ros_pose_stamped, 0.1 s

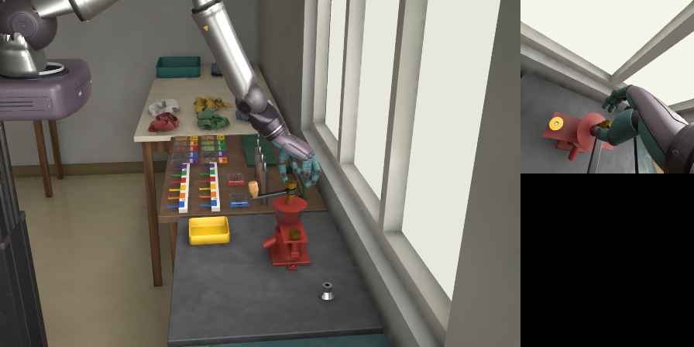R 647 27 212, 0 0 -100, 98 -21 0, 40, tips 20 18 125, 24 73 125, 6 73 125, -10 40 66, -21 39 60. Base. Camera 422 -1216 751, 10 92 -38, 99 -10 0
pose: {position: {x: 0.6466, y: 0.0273, z: 0.2123}, orientation: {x: -0.778, y: -0.628, z: 0.000, w: 0.001}}
gripper: {position: 0.0402}
thumb: {thumb_x: 0.0202, thumb_y: 0.0180, thumb_z: 0.1248}
index: {index_x: 0.0237, index_y: 0.0731, index_z: 0.1254}
middle: {middle_x: 0.0061, middle_y: 0.0733, middle_z: 0.1254}
ring: {ring_x: -0.0099, ring_y: 0.0401, ring_z: 0.0660}
little: {little_x: -0.0214, little_y: 0.0391, little_z: 0.0597}
base: {forward: 0.0000, left: 0.0000, turn_left: 0.000}

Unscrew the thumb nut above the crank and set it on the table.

pose: {position: {x: 0.6287, y: 0.0199, z: 0.2126}, orientation: {x: -0.778, y: -0.628, z: 0.000, w: 0.001}}
gripper: {position: 0.0426}
thumb: {thumb_x: 0.0142, thumb_y: 0.0160, thumb_z: 0.1248}
index: {index_x: 0.0236, index_y: 0.0732, index_z: 0.1254}
middle: {middle_x: 0.0059, middle_y: 0.0738, middle_z: 0.1251}
ring: {ring_x: -0.0100, ring_y: 0.0403, ring_z: 0.0667}
little: {little_x: -0.0207, little_y: 0.0390, little_z: 0.0589}
base: {forward: -0.0001, left: 0.0000, turn_left: 0.000}
